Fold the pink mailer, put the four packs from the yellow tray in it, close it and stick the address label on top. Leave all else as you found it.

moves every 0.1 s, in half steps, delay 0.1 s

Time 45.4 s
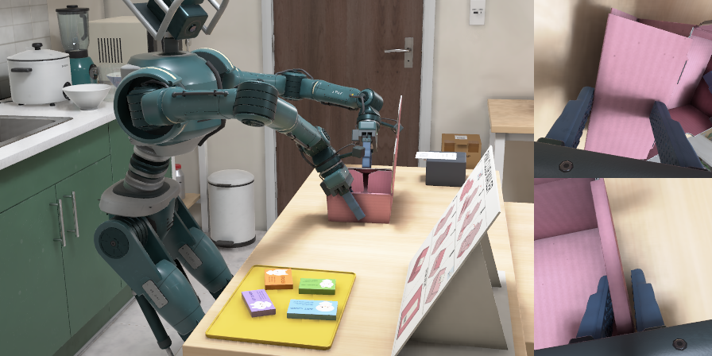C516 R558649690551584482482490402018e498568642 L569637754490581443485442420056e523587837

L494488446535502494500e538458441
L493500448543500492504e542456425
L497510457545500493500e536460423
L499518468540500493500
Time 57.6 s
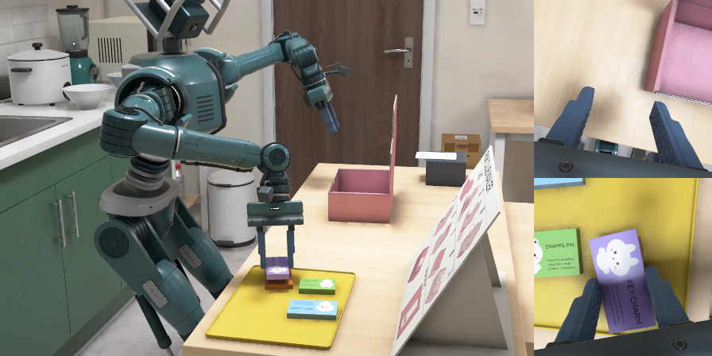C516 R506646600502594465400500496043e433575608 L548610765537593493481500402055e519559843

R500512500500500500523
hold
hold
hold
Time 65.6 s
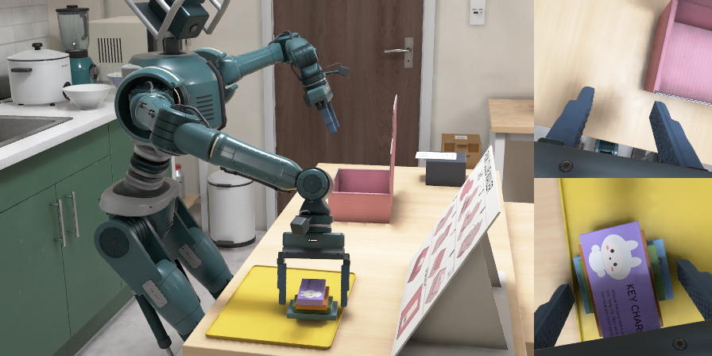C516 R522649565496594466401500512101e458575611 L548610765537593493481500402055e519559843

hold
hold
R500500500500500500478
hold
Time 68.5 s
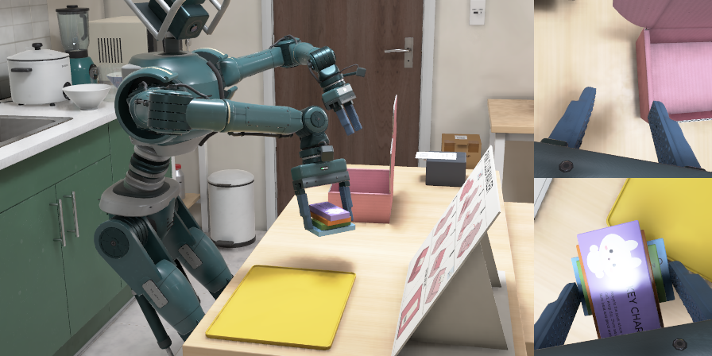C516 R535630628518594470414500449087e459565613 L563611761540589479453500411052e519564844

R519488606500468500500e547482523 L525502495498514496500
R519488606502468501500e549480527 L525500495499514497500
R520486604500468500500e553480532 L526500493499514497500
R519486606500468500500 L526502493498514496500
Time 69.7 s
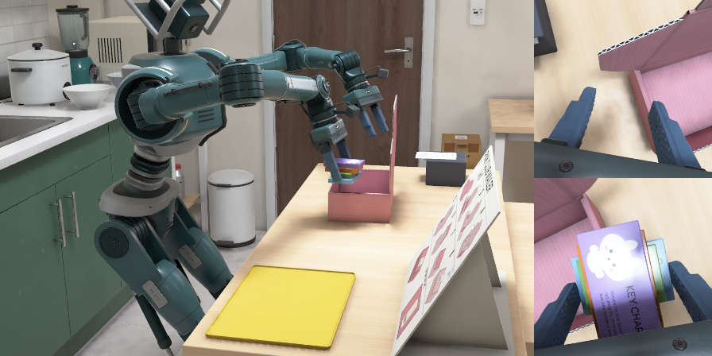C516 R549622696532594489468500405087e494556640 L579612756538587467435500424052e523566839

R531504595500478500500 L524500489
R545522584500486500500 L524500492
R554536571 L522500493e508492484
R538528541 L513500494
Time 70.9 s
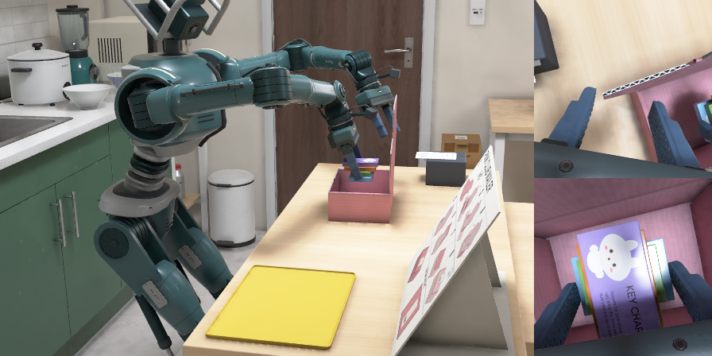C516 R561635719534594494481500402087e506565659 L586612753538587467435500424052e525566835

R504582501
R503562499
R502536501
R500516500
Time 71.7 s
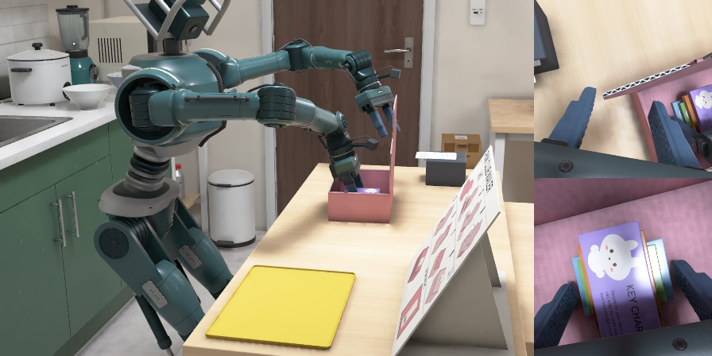C516 R561650719534594494482500402102e507573660 L586611753538587467435500424052e525566835

hold
hold
R497456501
R494410498500500500460
R492392495500498500460
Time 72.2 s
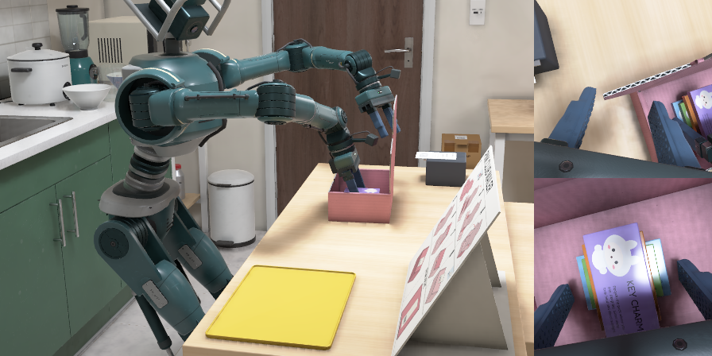C516 R561640719534594494482500402100e506567659 L586612753538587467435500424052e525566835

R487404484498496499460
R477422454497490498465e470446451
R469438427494484498470e455456426
R471450412493480496500e446470415
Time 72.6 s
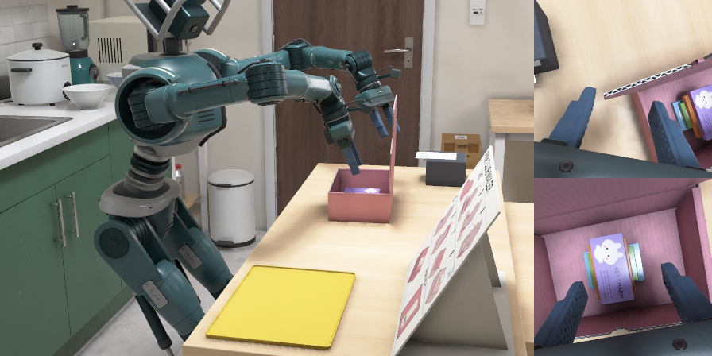C516 R556623710536593494489498401064e500557649 L586611753538586467435500424052e525565835

R481456411495474492500
R502464408500466488500
R522472404506458487500
R530478403507454486500
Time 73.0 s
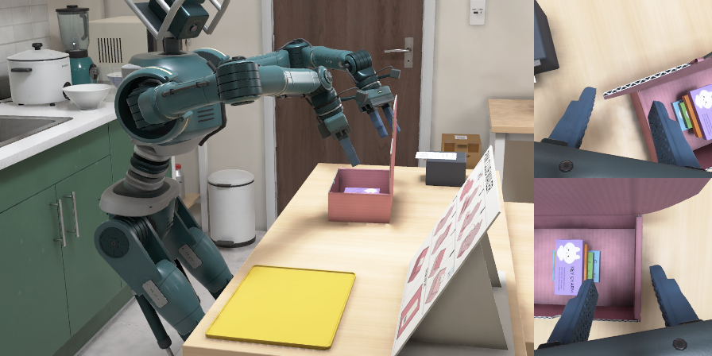C516 R556615690543590504513498401052e485557630 L586612753538586467435500424052e525565835

R537480410507458486500
R562486445504472491500
R583494483
R563500503
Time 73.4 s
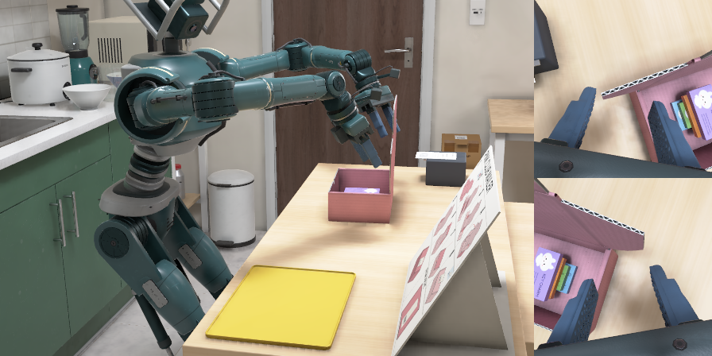C516 R568612678547586517533500406052e480562625 L586611753538586467435500424052e525565835

R524502504500500500500
hold
hold
hold
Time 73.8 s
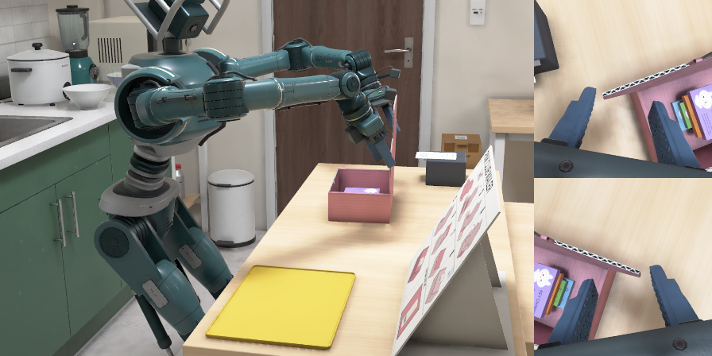C516 R571612678547586517533500406052e482562626 L586611753538587467435500424052e525565835

hold
R509498508 L508500491
R516500515499502502484 L515500481501502503483
R514502512 L513500484
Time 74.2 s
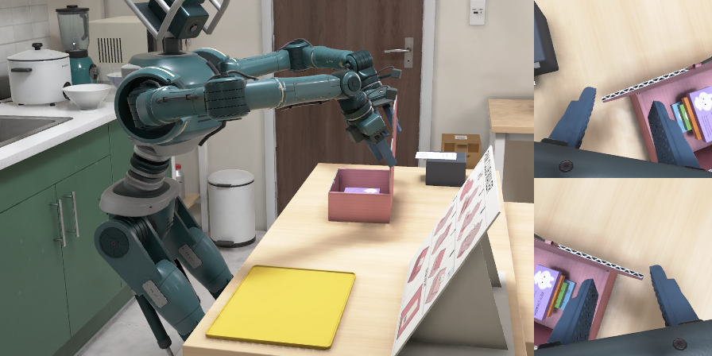C516 R573612679547587516533500406052e484562628 L587612751537587467434500425051e526565832

L504500493500500500500
R500498500
hold
hold
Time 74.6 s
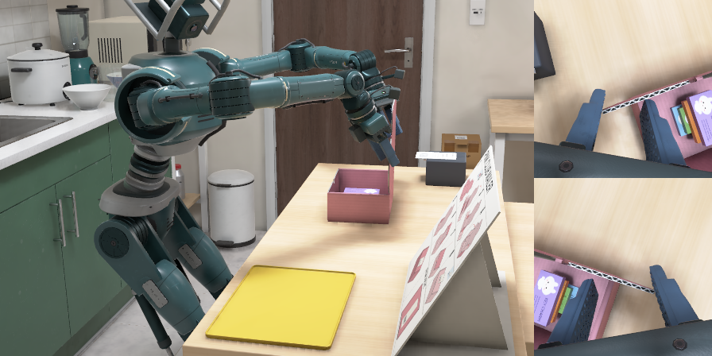C516 R573612680547587516532500405048e485562629 L588612751537587468434500425036e527565831

L500500500
hold
R498500506502498501490 L497500498500500500491
R488500504501500503500e497488501 L487500501502500504500
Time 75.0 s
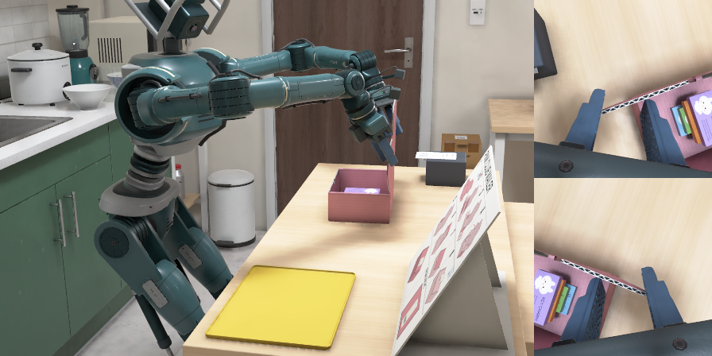C516 R573612679547587516532500405029e485562628 L588612752538587468435501424031e527565832

R474502507498502506492e494486498 L473500501503498507490
R465500510497508508500 L464500500505492508500
R460500517498512511493 L459500497506488506495
R461502523498520511495 L455502492507480507500
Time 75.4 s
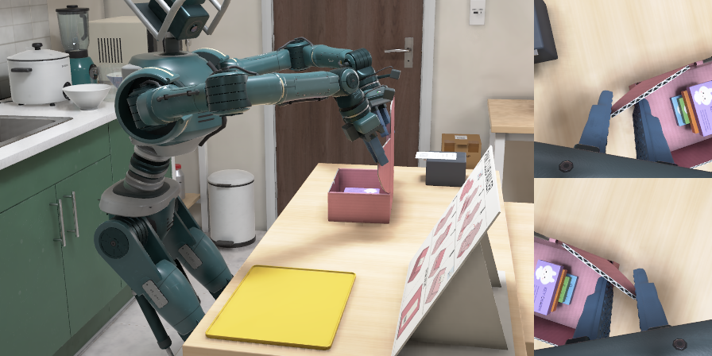C516 R567612680542590512527500404016e483559628 L582612752535590473439500421018e526564833

R464504529495528511500 L454504487508472510496
R469504537496532509496 L458506477506468509500
R474506540498534511500 L462508470506466509500
R479508543501534510500 L465508465503466509500
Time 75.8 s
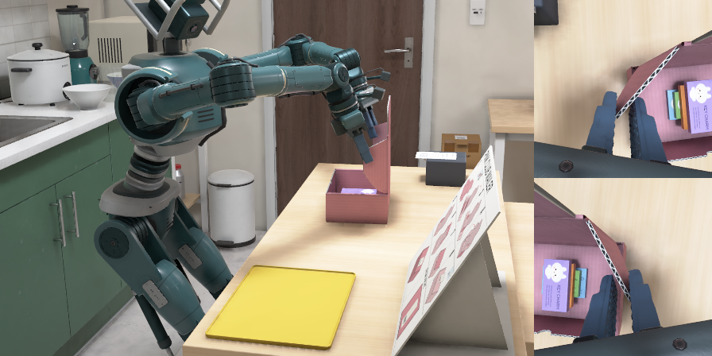C516 R560613687537593501504499400014e487555633 L573613749534593486458502409014e528560827

R483510544501534510500 L469510463502466511500
R487510535503534509500 L478510471501466510500
R492508523506532509500 L486508481499468509500
R497506512504520505500 L492504490498478506500
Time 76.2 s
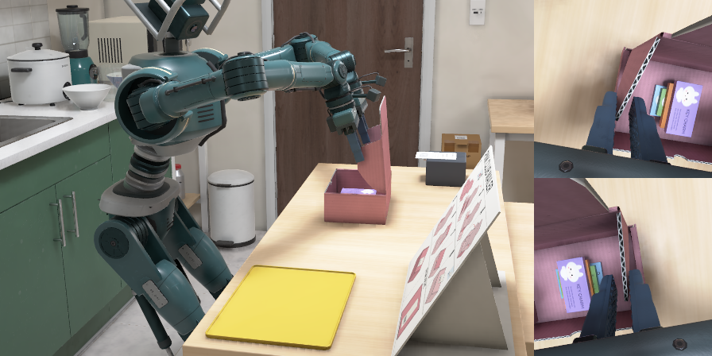C516 R558614694530595494479501402014e493553640 L568614743530595495482500402014e531559818

R499504504501508503500
hold
R500500500502500501486 L500500500500502500486
hold
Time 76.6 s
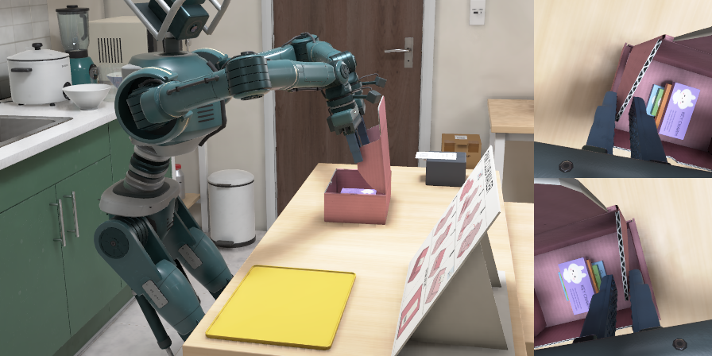C516 R558615695529596493475501403011e493554641 L567614743529596496486500401013e531559817

hold
hold
R498502503499498497500 L499504497499500497500
R490514505498498484500 L488514500497500486500
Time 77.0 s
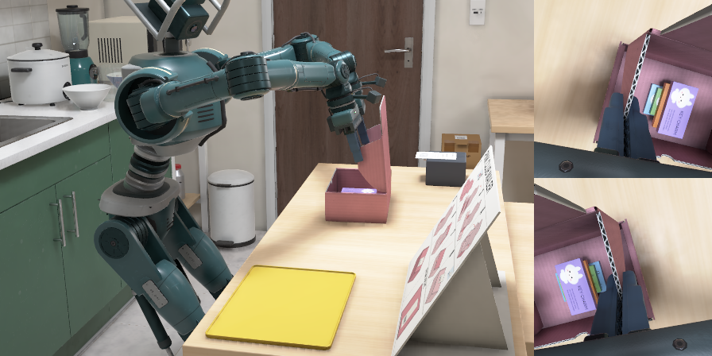C516 R557615694529595493475500403002e493553641 L567614743530595496486500401002e531559817

R478526507496498473500 L477526502495500475500
R474534507495498468500e486498481 L472536503494502470500
R476540508496498469500 L475542502495502471500
R480544506495498471500 L477546502495502471500
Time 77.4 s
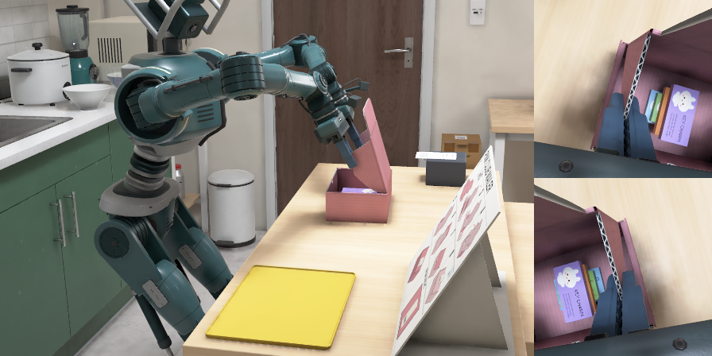C516 R553620695551585489475502403002e490553637 L563620744552585491486498401002e530561822

R482548505496496473500 L480550501496502473500
R487552506496496473500 L484554502496502473500
R491550503496498473500 L487552501496502476500
R495534504498498484500 L493536500497502486500
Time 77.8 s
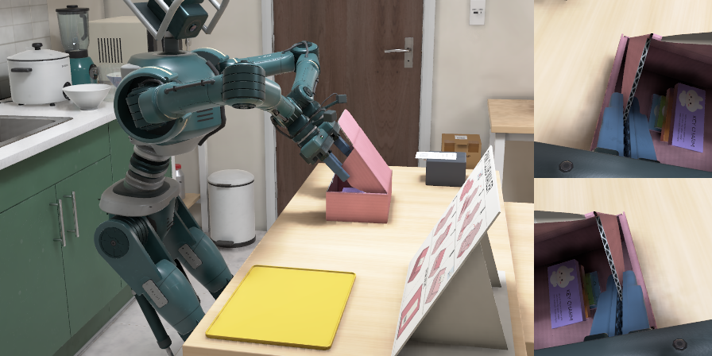C516 R549628696570570486477504403002e492560637 L559628744570570487485496401003e531567823

hold
L501510498
hold
L501510498502502504522
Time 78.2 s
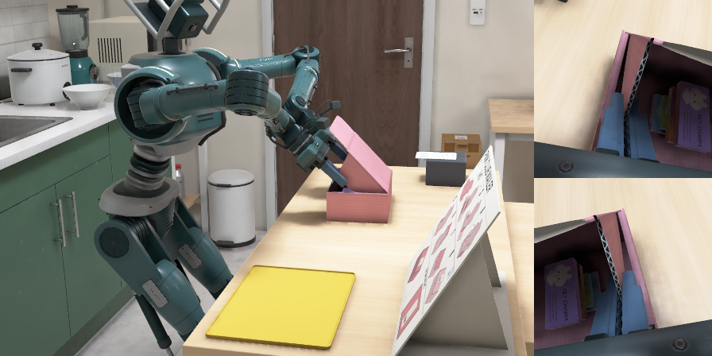C516 R549630696572568486477504403002e493561637 L559629745572568486485496401002e531569822

hold
hold
L501502498
hold
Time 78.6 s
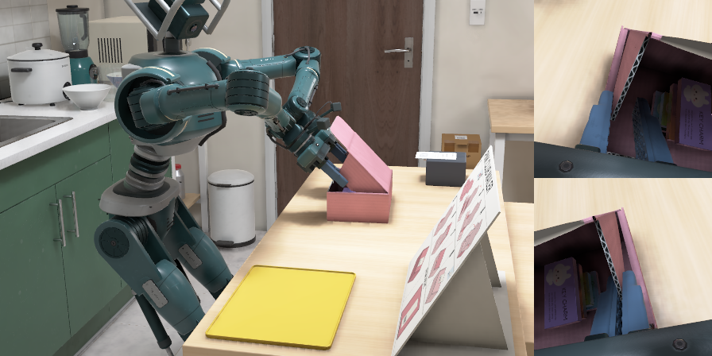C516 R549630696572568486477504403002e493561637 L559630744571569487485497401024e531569822

hold
L494494501
L466470509
L439446517498496503540
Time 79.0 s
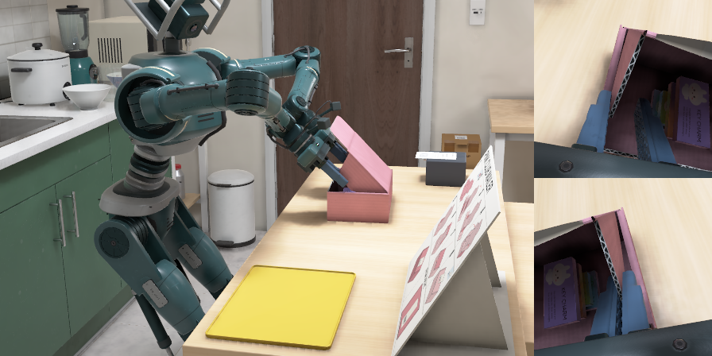C516 R549630696572569486477504403002e493561637 L556628745571569486484497401024e531568823

L449442538487480516540
L475450560477466528540
L491456573473458535540e453482584
L494458572472454536540e449484579
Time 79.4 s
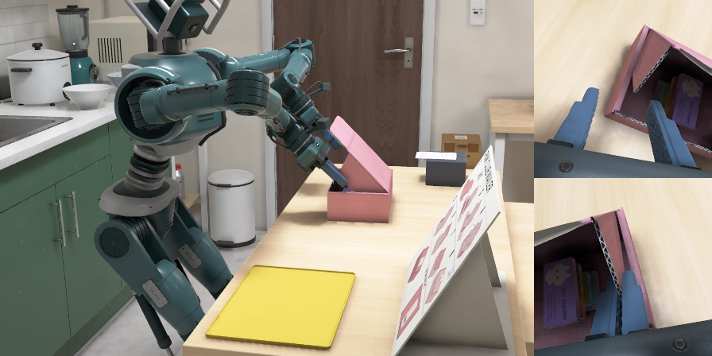C516 R549630696571569486477504403002e493561637 L549616756560579490507482402056e524563835

L498460554470452538540
L507464533472452536540
R500506500 L516470513473452537534
L520474499474452536500
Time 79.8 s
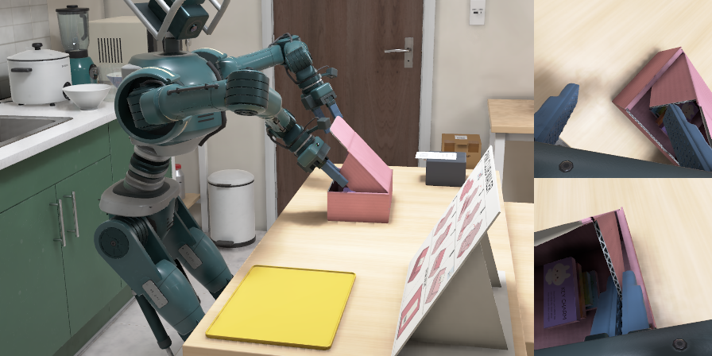C516 R549630696571569486477504403002e493561637 L550608764540591490547471416092e518561844

L522474493474452536500
L520474491474452536500
L516476487475452534500
L512482474479452532500
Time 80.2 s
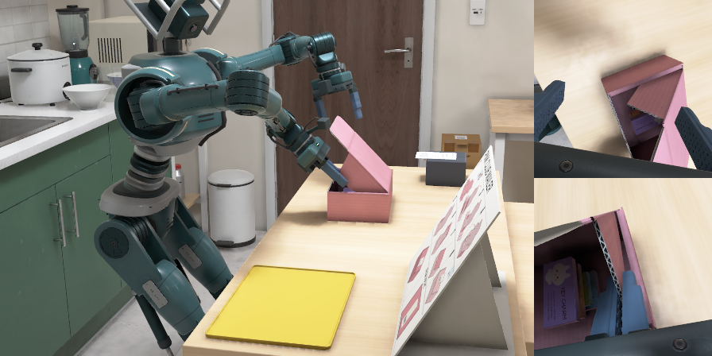C516 R549630696572569486477504403002e493561637 L554603762519597484580475445108e520561841

L497496443488454530500e529486452
L482508410494456527500
L475514393499464523500
L476518391500472522500
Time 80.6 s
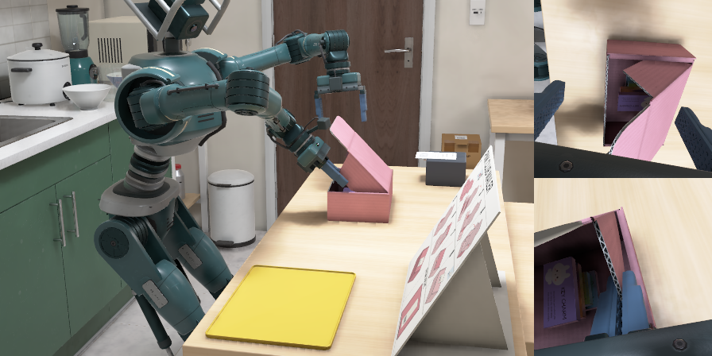C516 R549630696571569486477504403002e493561637 L551603745504598482596492475108e528559826

L479518393500484514500
L480520399501496510500
L478532438
R500506500501500503522 L479542481
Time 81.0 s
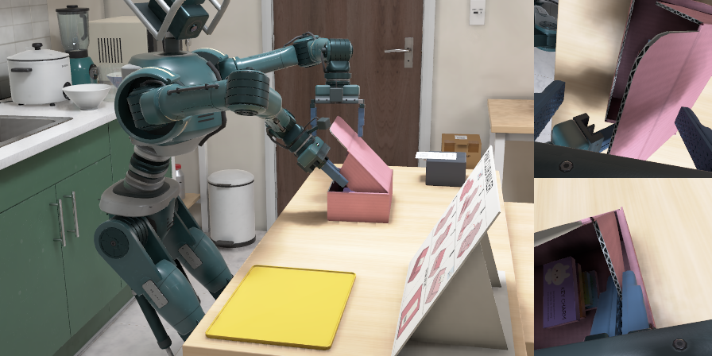C516 R549630696572569486478504403002e493561637 L545608726497599484598500481108e533560808

L488530504e500506507
L495514504
hold
R494494501
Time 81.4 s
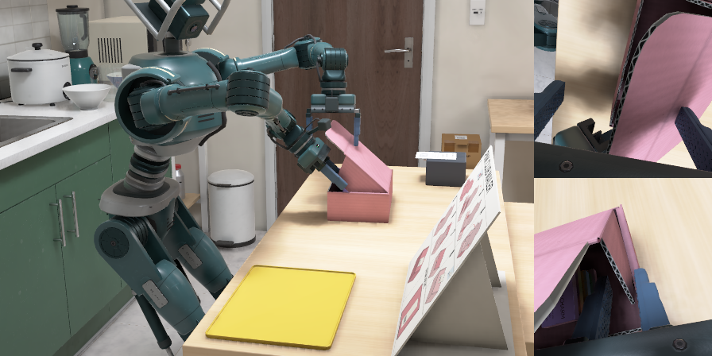C516 R549631696571569486477504403024e493561637 L544612726498599483598499481109e533560809

R466470504500498500500
R438446500500498500540
R442450465505494508540
R461468424511490517540e390480405
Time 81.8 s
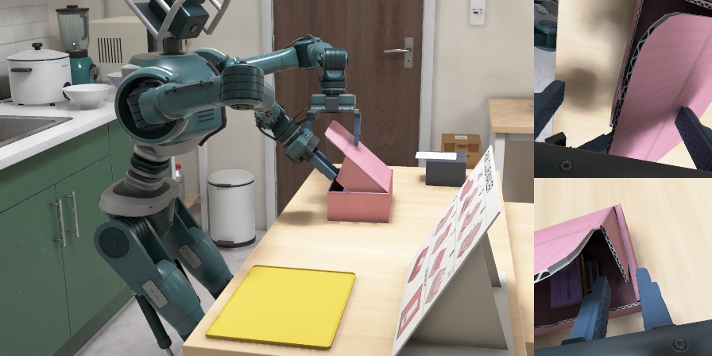C516 R539622695570571489480505402036e486556631 L544612726497598483598499481109e533560809

R472480400515488521540e361496395
R482482403516488523540e363512413 L498502499
R521490430513490528540e430504461 L494508501
R564498456510494533540e506486506 L489514502
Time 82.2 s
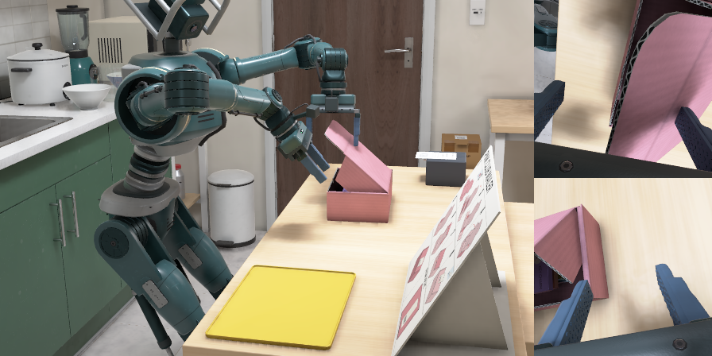C516 R537618675557582503486513402072e461556615 L543612726498599483598499481109e533560809

R587502469510496535538 L489518502
R588502471510496535500 L489518502
R585506479508496532500 L489518502501500503500
R585508494504498527500 L489518502
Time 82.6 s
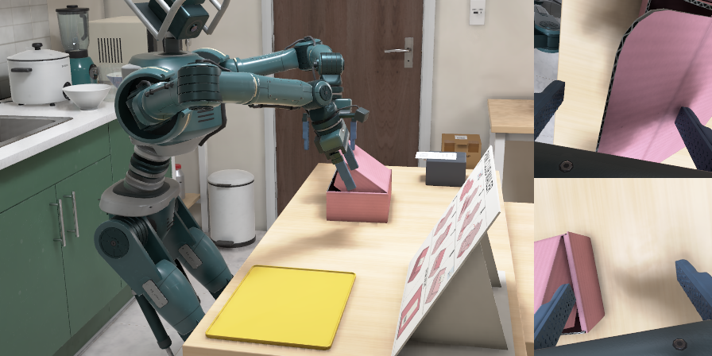C516 R556619669535593511485517403108e474555622 L541616727497599483598500481108e533562810

R588514512501498520500 L489518502501500503500
R587518528497498515500 L489520502501500503500
R577522543498500511500 L490520501499500504500
R563524558499500509500 L492518502
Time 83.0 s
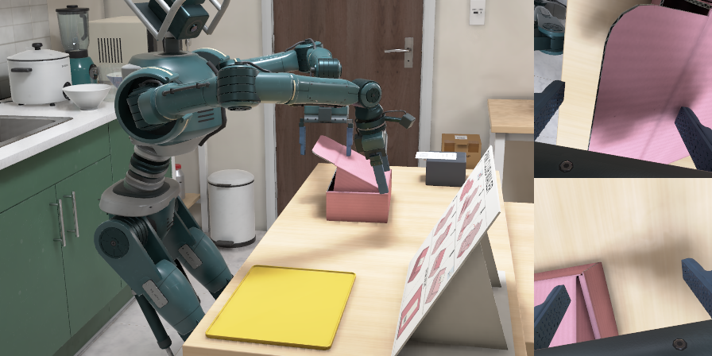C516 R574623674522597511484515403110e493559638 L539619727496598483598501481108e533564811

R542528575498500506500 L492520502502500504500
R523532589498500506500 L492520502502500504500
R515534594499500504500e538514573 L494520501
R513536590501500506500 L494520501499498504500
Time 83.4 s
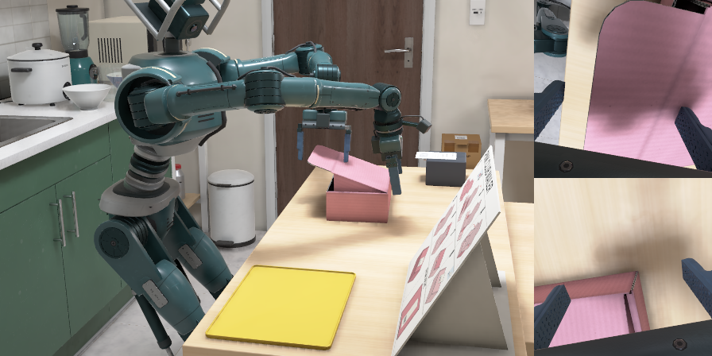C516 R581629692517598511483514402110e504563654 L537623727494599484598503481108e534566811

R507548584502498508500 L494520501
R501556575502496511500 L494520501501500503500
R500538548500496507500
L500506500501500503500
